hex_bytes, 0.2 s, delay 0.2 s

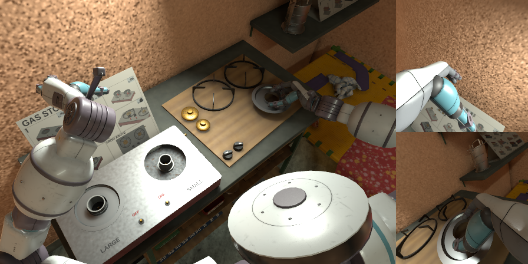R 343 956 894, -81 56 18, 21 -1 98, 42, tips 22 14 154, 22 100 155, 9 54 83. L -322 600 592, 3 61 79, 99 11 -12, 119, tips 21 13 152, 30 -130 154, 6 -130 154. Camera 1013, 1 81 59, 100 -2 0

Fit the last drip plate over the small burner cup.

94865390E8DA7FA765C4F80080080080080080080080F7F3801801802800800800000800800800800800800800800800
